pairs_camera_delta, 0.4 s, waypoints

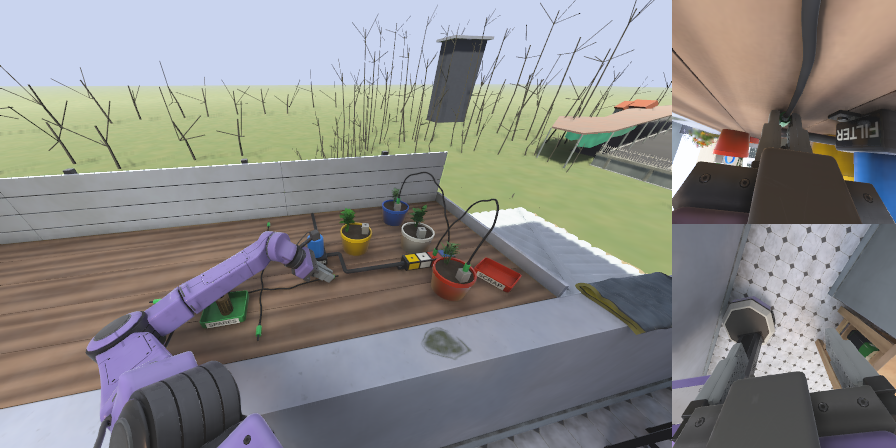R 553 202 9, 0 84 54, 75 36 -56, 94. L -25 165 719, 69 50 53, -25 -52 81, 12. Base. Head 41 33. Camera 548, 0 -84 -54

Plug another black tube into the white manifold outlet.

R: position x=+0 y=+0 z=+0 | L: position x=+25 y=-30 z=-31 rotation rx=-9.7 ry=-7.4 rz=-0.6 grip=-12 | base forward=+0 left=+0 turn_left=+0.0 | head pan=-0.2 tilt=+0.0
